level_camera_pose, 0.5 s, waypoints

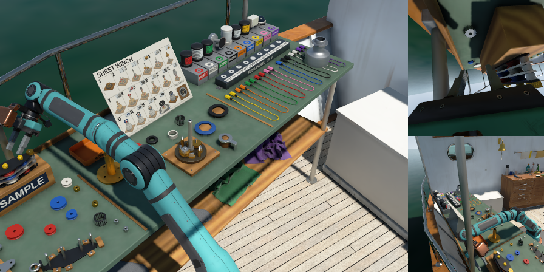R -708 1056 1193, -37 63 -68, 88 0 -48, 44. Base. Camera 1168, 0 64 77, 100 0 0
R323764548463563432588500452044 B500500500

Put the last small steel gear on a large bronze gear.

R324780548463562430588500453041
